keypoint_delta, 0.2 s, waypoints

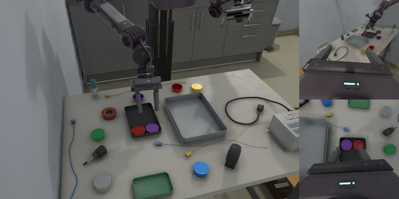R -9 603 700, 9 79 -61, -94 -14 -32, 57. L 398 420 1100, -39 22 -89, -85 29 44, 110. Base. Camera 686, 0 62 78, 100 1 0

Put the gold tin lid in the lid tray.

R555493622561467515579481477 L500500500 B500500500
